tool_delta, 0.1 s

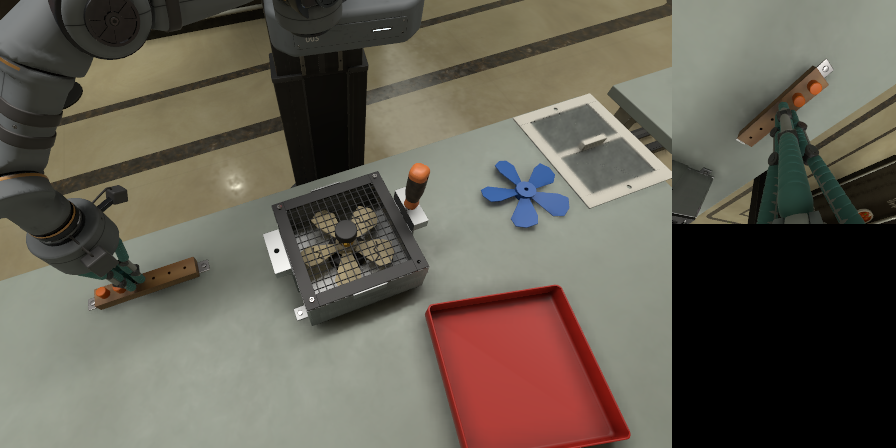R -405 647 265, 0 100 -1, -94 0 -34, 8. Base. Camera 687, -4 86 50, 100 4 0

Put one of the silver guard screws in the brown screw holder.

R500500505500500500498 B500500500
